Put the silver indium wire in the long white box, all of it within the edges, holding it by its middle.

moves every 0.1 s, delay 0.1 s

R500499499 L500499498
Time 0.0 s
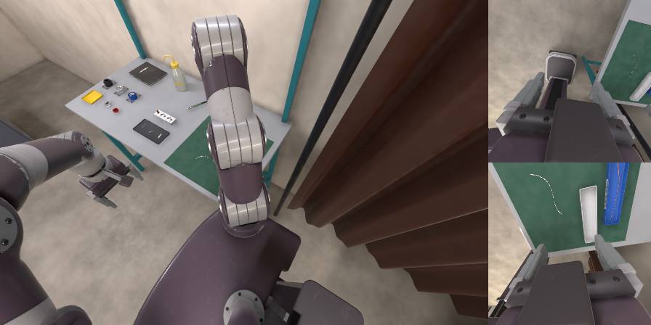C560 R482669375500600500553500585094e491553339 L410647311500600501553500585094e432551257

R496503500
R489509501
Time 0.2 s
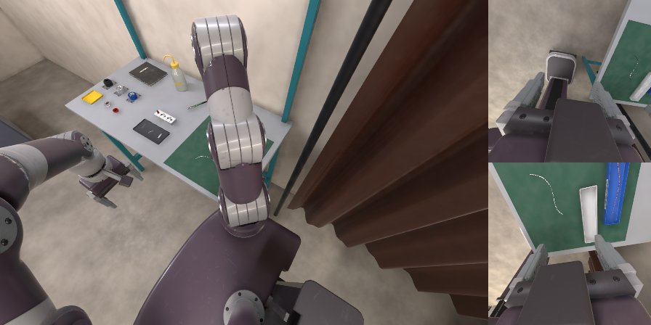C560 R482669376500600500553500585094e491553339 L410647310500600500553500585094e432551257

R481517502
R475524504500499500481
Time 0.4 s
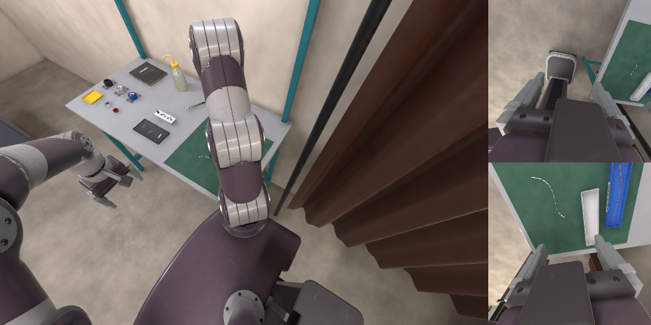C560 R479672376500600500553500585094e489555340 L410647311500600500553500585094e432551258

R471530505501498500500
R470534505501498500482
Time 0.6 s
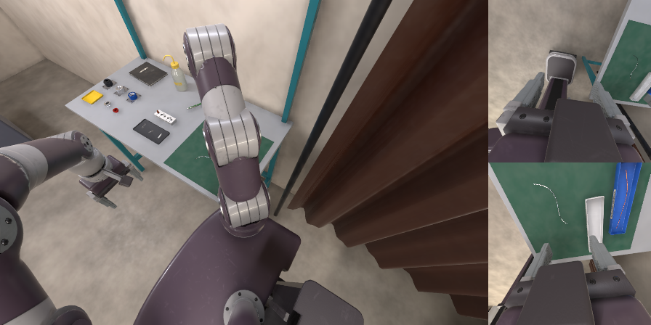C560 R473678377500600499552500585075e486559343 L410647311500600500553500585094e432551257

R471536504
R473537504501499501489
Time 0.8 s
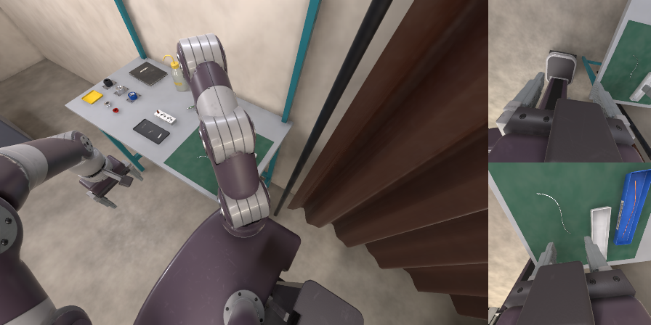C560 R467686379501600500551500586057e480565347 L410647310500600500553500585094e432551257

R478535503501498501500
R483532502
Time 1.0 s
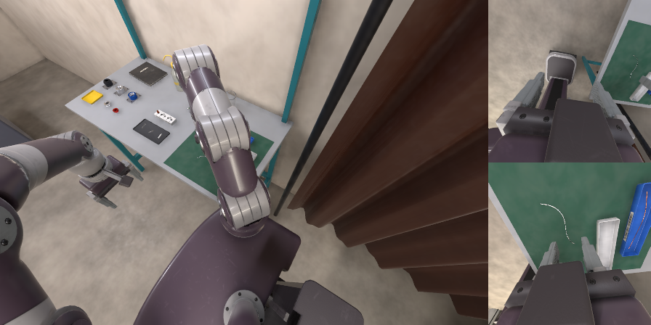C560 R461694380501600500551500586046e476572350 L410647310500600500553500585094e432551257

R489526501
R494520500
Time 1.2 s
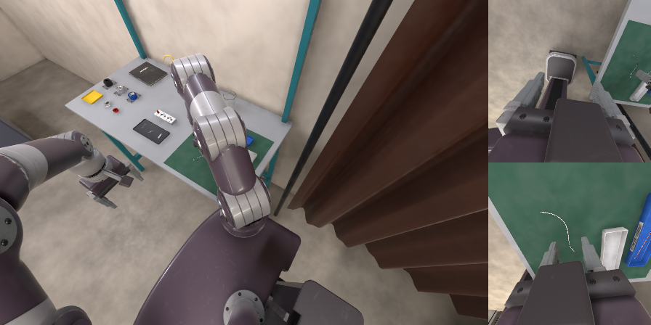C560 R458700380501600500550500587046e472579353 L410647310500600500553500585094e432551257

R497512499
R499505498
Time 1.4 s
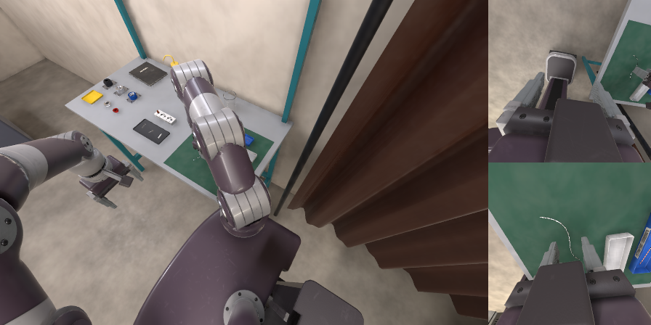C560 R457704380500600500550500587046e471583354 L410647310500600500553500585094e432551257

hold
hold
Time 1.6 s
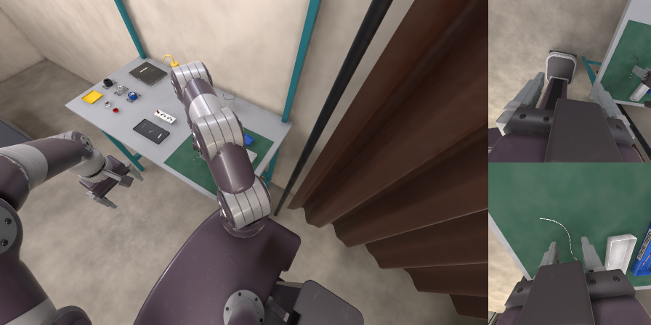C560 R457705380500600500550500587046e470584354 L410647310500600500553500585094e432551257

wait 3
R501497499
hold
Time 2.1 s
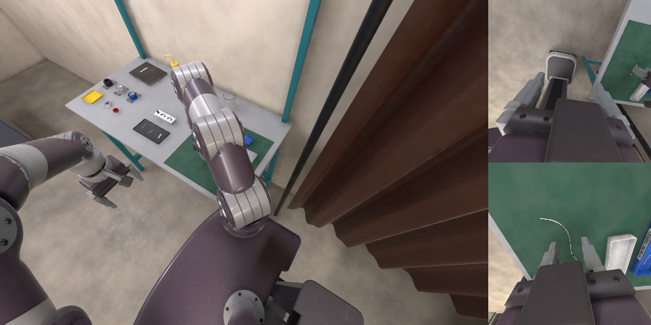C560 R457705380500600500550500587046e470584354 L410647310500600500553500585094e432551257

R500498498
R500499498
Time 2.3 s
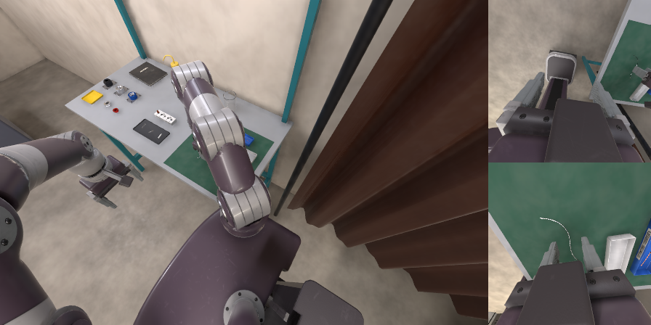C560 R457705380500600500550500587046e470584354 L410647310500600500553500585094e432551257

hold
R500499499500500500469
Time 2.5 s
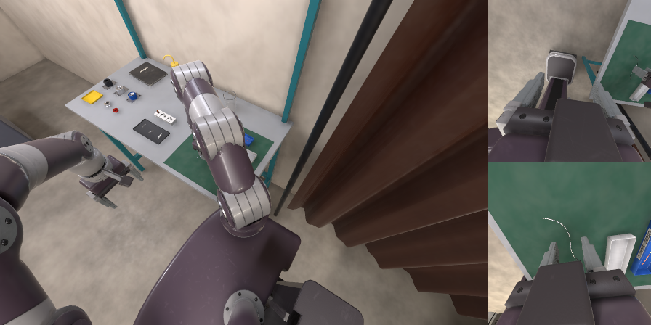C560 R457705380500600500550500587046e470584354 L410647310500600500553500585094e432551257

R500501499
R500503499
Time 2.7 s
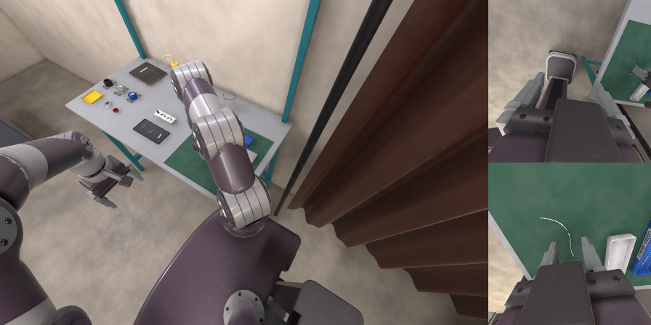C560 R457705380500600500550500587042e470584354 L410647310500600500553500585094e432551257

R500504499
R500504499
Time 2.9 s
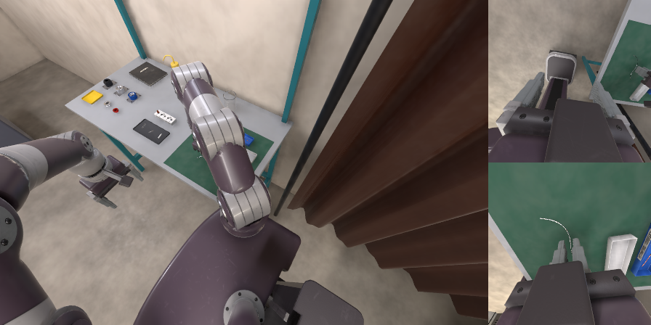C560 R457706380500600500550500587015e470585355 L410647310500600500553500585094e432551257

R500504499
R500504498
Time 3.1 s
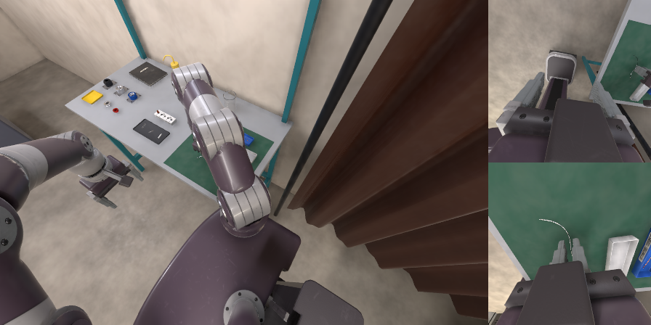C560 R457707380500600500550500587015e470586355 L410647310500600500553500585094e432551257

R500504498
R500504499
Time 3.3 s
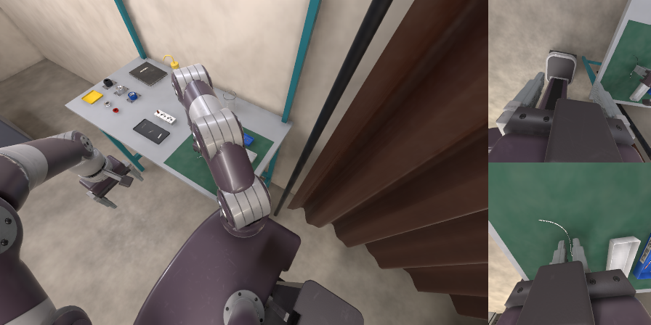C560 R457708380500600500550500587015e470587355 L410647310500600500553500585094e432551257

R501504499
R501504499
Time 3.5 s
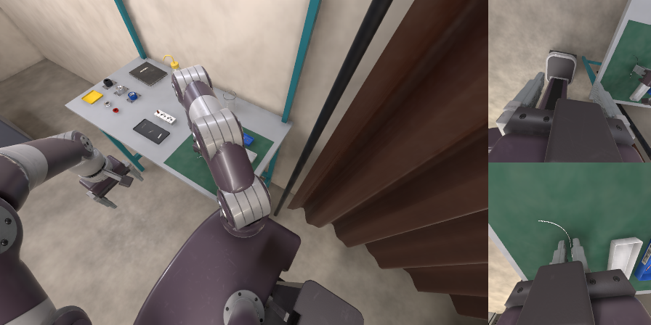C560 R457709380500600500550500587015e470588355 L410647310500600500553500585094e432551257

R500504499
R500503499
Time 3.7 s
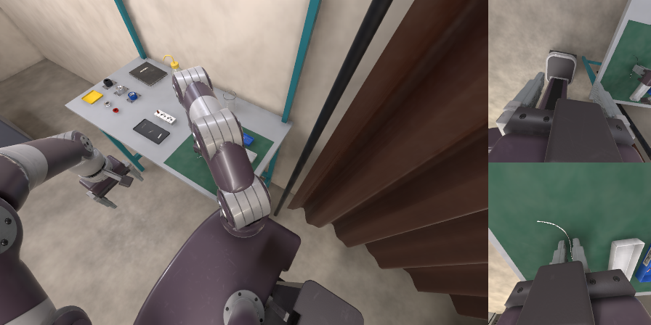C560 R457710380500600500550500587015e470589356 L410647310500600500553500585094e432551257

R500503499
R501504498
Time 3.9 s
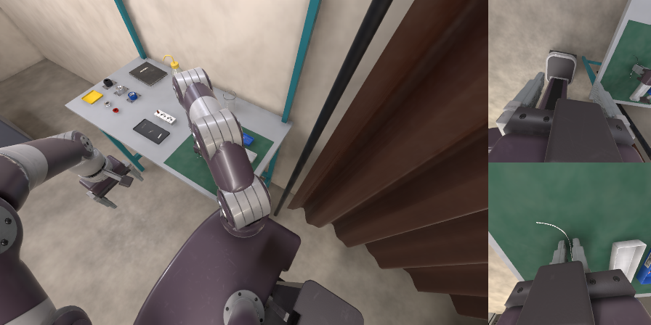C560 R457711380500600500550500587015e469590356 L410647310500600500553500585094e432551257

R501503498
R500501499
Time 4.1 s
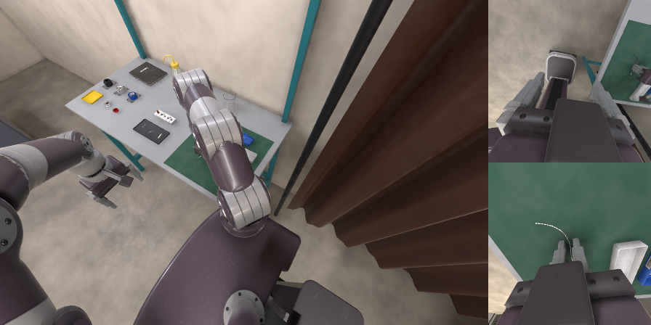C560 R457712380500600500550500587015e469591356 L410647310500600500553500585094e432551257

R500499499
hold
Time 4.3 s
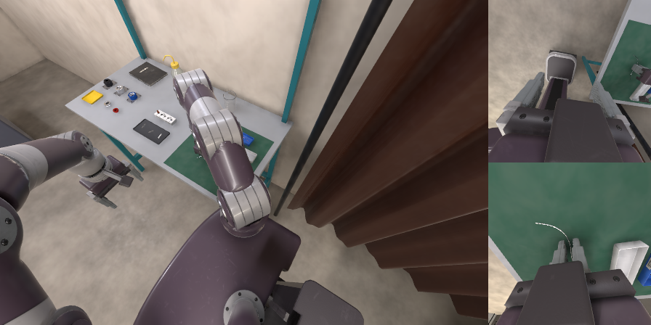C560 R457712381500600500550500587015e469591357 L410647311500600500553500585094e432551258

hold
hold
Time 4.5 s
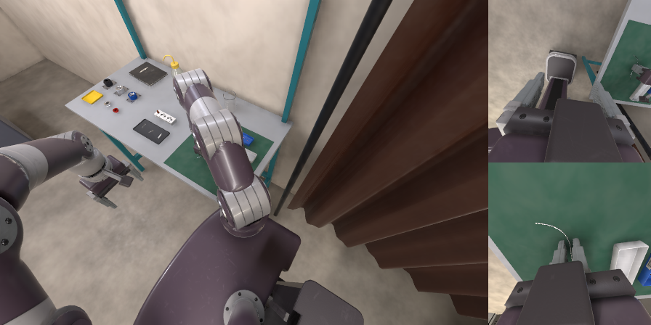C560 R457712380500600500550500587015e469591356 L410647310500600500553500585094e432551257

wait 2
R500499499500500500494
hold
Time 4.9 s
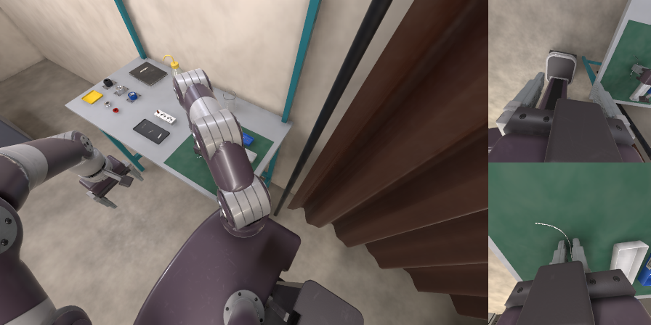C560 R457712380500600500550500587015e469591356 L410647310500600500553500585094e432551257

hold
hold
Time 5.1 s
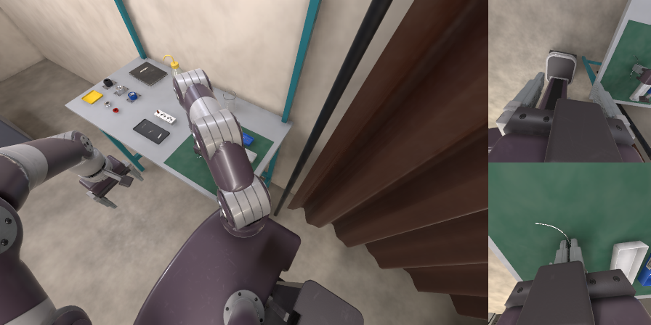C560 R457712380500600500550500587008e469591356 L410647310500600500553500585094e432551257

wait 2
R501499498500501500497
hold
R501499499500500500500
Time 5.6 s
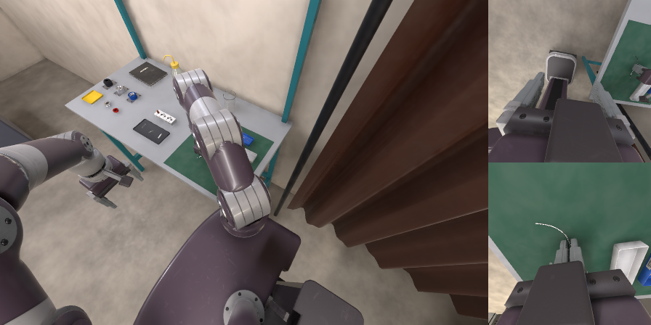C560 R457712380500600500550500586006e469591356 L410647310500600500553500585094e432551257

R500499499
hold
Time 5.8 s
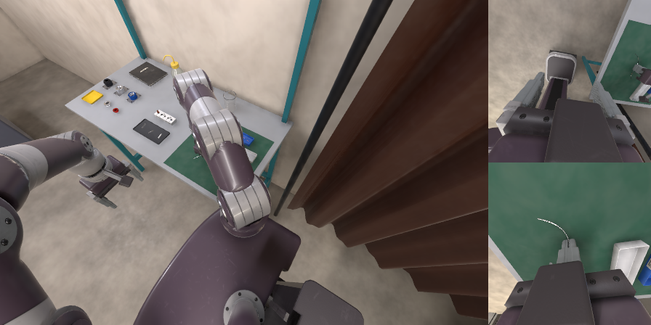C560 R457712380500600500550500586001e469591356 L410647310500600500553500585094e432551257

hold
R500493499
R500487499
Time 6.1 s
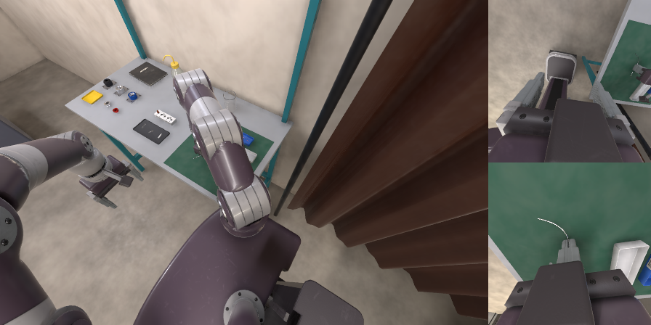C560 R457712380500600500550500586001e469591356 L410647310500600500553500585094e432551257

R501485499
R501485499
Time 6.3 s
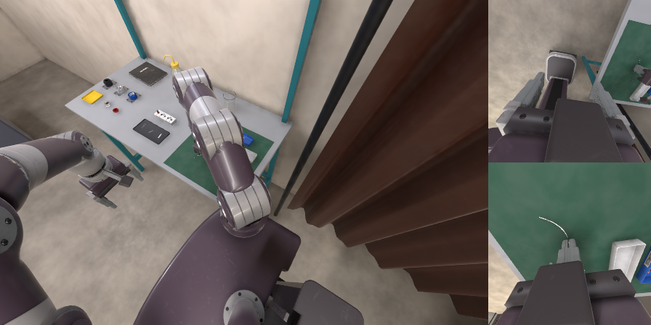C560 R457710380500600500550500586001e470588356 L410647310500600500553500585094e432551257

R500486499
R500488499
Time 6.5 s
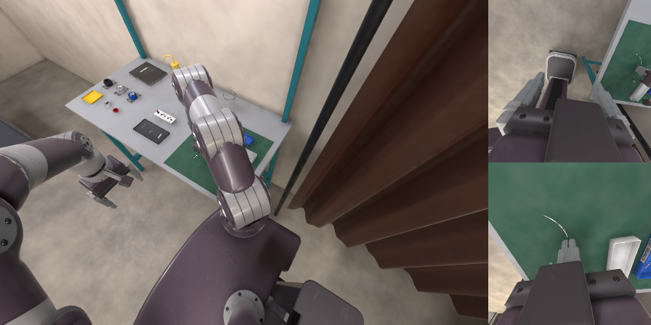C560 R457707380500600500550500586001e470586355 L410647310500600500553500585094e432551257

R500490499
R500490499
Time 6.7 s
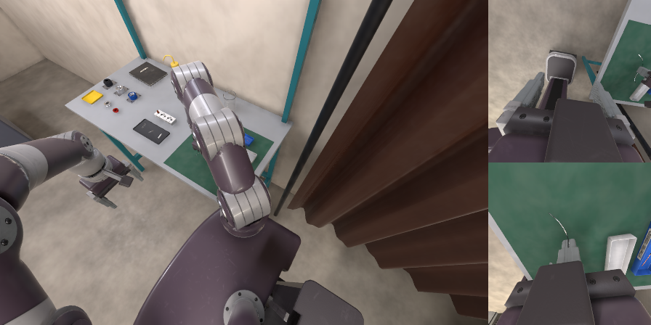C560 R457704380500600500550500586001e470584354 L410647310500600500553500585094e432551257

R500485498
R502480499
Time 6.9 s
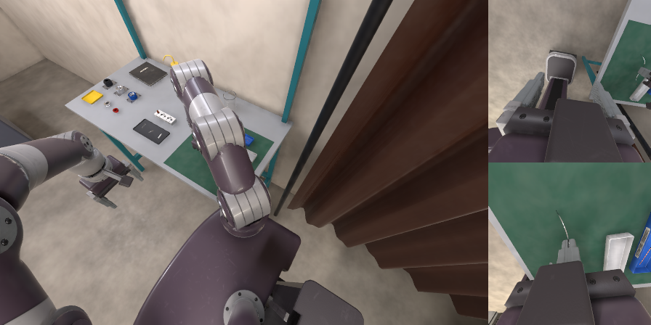C560 R457702380500600500550500586001e471582354 L410647310500600500553500585094e432551257

R512478502
R523479505500501500500
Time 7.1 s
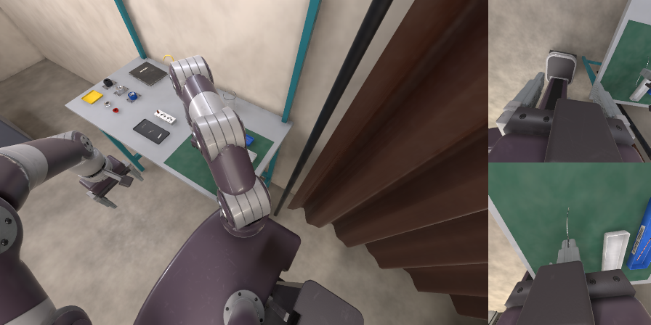C560 R457699380500600500550500586001e471579352 L410647310500600500553500585094e432551257

R533487508
R540496510500501500500
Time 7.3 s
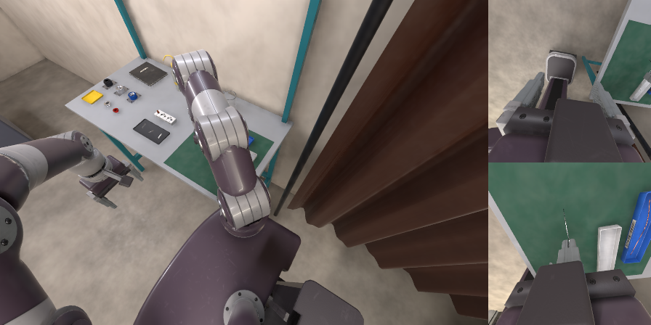C560 R462694382500600500551500586001e475575352 L411647310500600500553500585094e433551257

R543501511
R543501511500502499500
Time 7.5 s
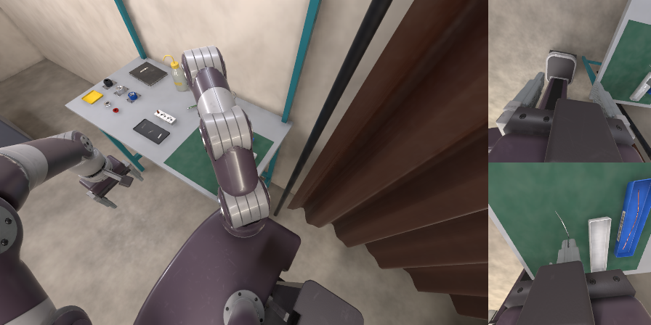C560 R470693384499600500551500586001e481574354 L410647310500600500553500585094e432551257

R540502510
R536502509
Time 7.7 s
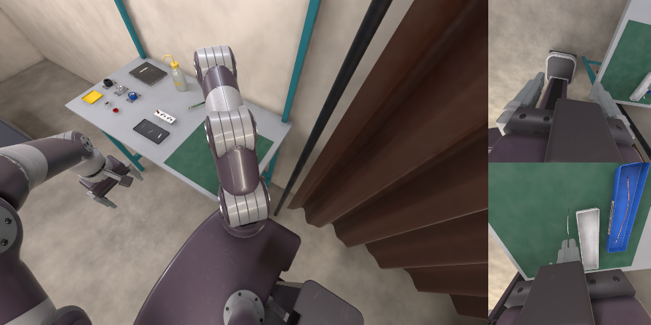C560 R478694387499600500552500585001e487575355 L410647310500600500553500585094e432551257

R528503507
R520502505
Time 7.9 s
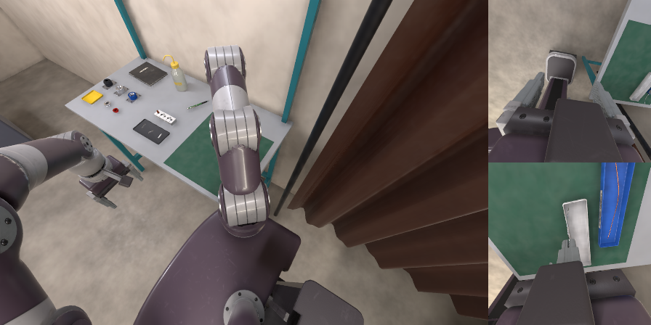C560 R486694389500600500553500585001e492575357 L410647310500600500553500585094e432551257

R511501502
R504500499500501500500
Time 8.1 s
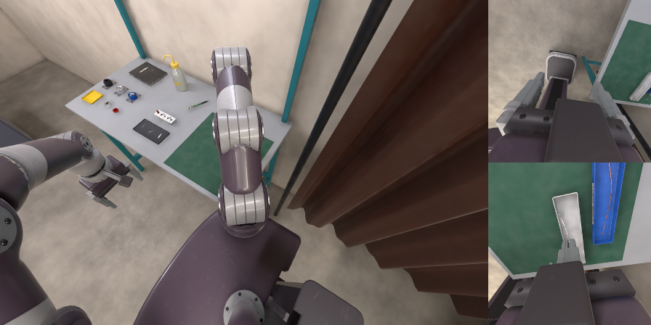C560 R491695391500600500553500585001e495576358 L410647310500600500553500585094e432551257

hold
hold
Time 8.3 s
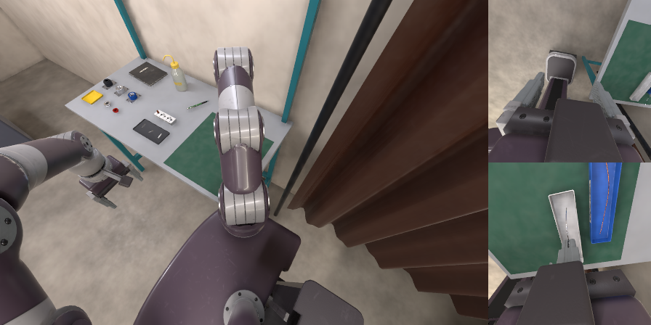C560 R492695391500600500553500585001e495577358 L410647310500600500553500585094e432551257

hold
hold
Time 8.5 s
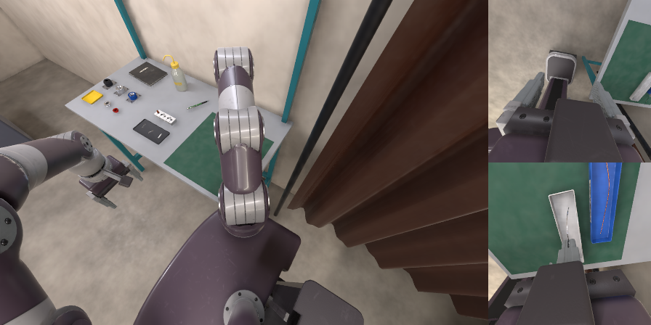C560 R492695391500600500554500584001e496577358 L410647310500600500553500585094e432551257

hold
R500500499
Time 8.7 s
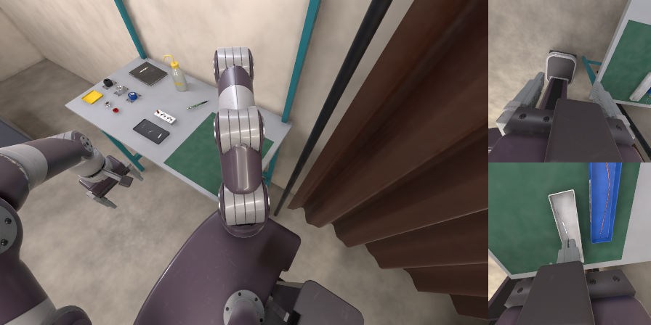C560 R492695391500600500554500584001e495577358 L410647310500600500553500585094e432551257

R500505499501503500500
R500511499501506500500
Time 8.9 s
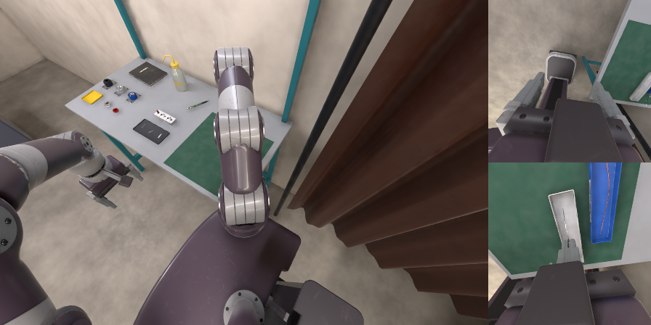C560 R492695391500600500554500584001e495577358 L410647310500600500553500585094e432551257

R501514499500505500500
R501513499500503500500
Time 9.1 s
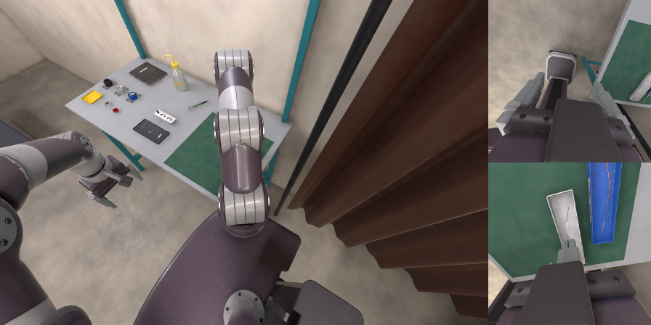C560 R492698391500600500557500582001e495579359 L410647310500600500553500585094e432551257

R501509499500509500500
R501505497501517500500
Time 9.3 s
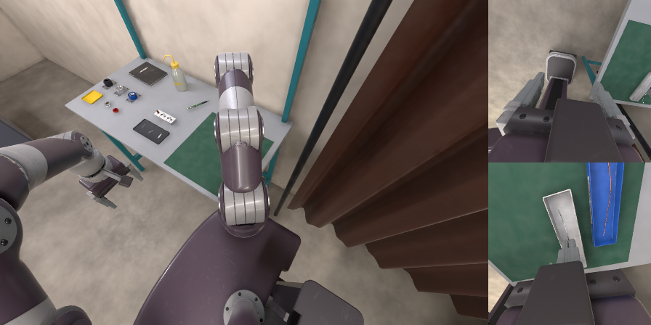C560 R492701391500600500559500581001e495581360 L410647310500600500553500585094e432551257

R502503498501521500500
R502504498500520500500
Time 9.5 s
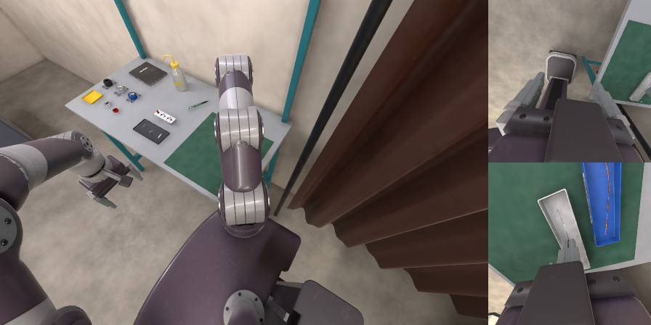C560 R492703390500600500568500573001e495582360 L410647310500600500553500585094e432551257

R502506498500512500500
R501508499
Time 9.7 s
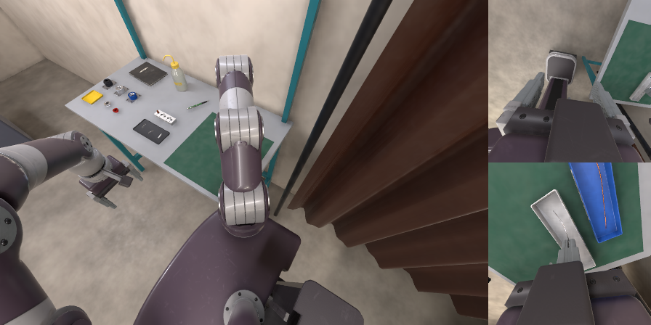C560 R492704391500600500579500562001e496583361 L410647310500600500553500585094e432551257

R500511498
R500512498
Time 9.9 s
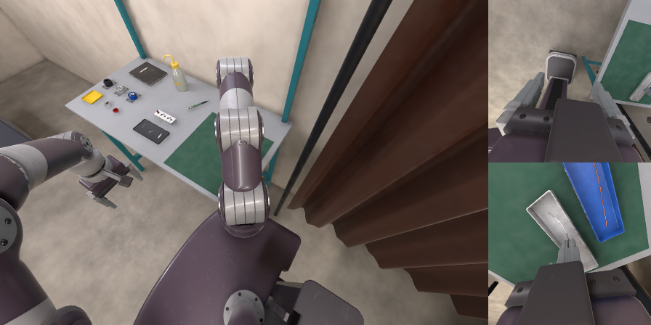C560 R492706391500600500581500559001e496585361 L410647310500600500553500585094e432551257

R500511499
R500508499500500500511
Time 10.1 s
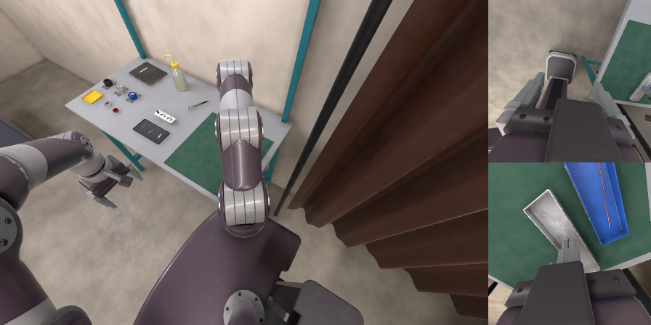C560 R492709390500600500581500559001e495587362 L410647310500600500553500585094e432551257

R500504498
hold
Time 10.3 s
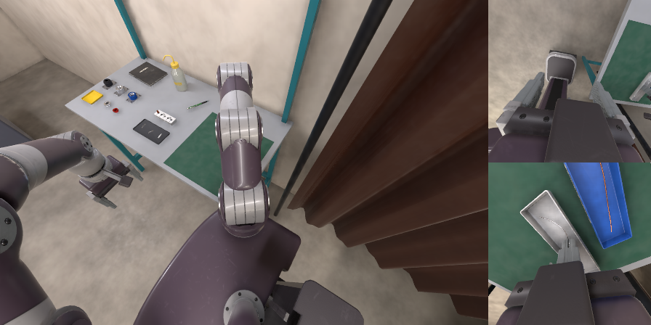C560 R492711390500600500581500559005e495589363 L410647310500600500553500585094e432551257

hold
hold
R501499499
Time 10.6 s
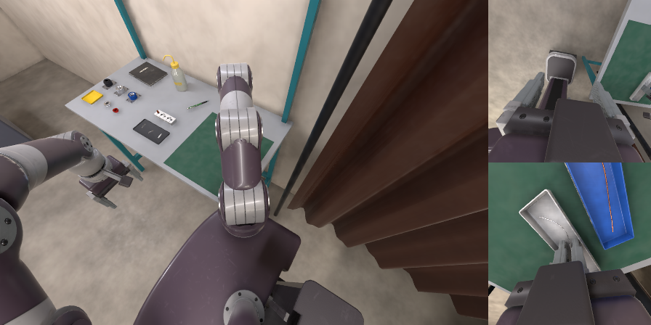C560 R492711390500600500581500559012e495590363 L410647310500600500553500585094e432551257

hold
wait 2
R500491499
